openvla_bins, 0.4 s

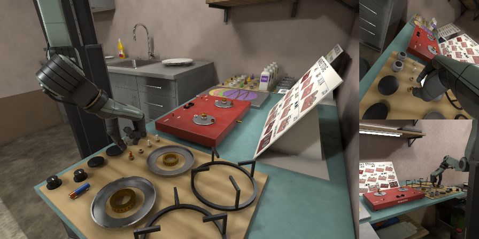R -156 72 572, 5 90 43, 77 -31 56, 8, tips 20 37 149, 21 76 150, 8 53 90, -14 49 80. Base. Camera 373, -4 -90 -43

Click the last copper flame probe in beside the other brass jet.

129 142 134 128 127 129 19 128 128 128 128 128 128 128 128 128 128 128 128 128 128 128
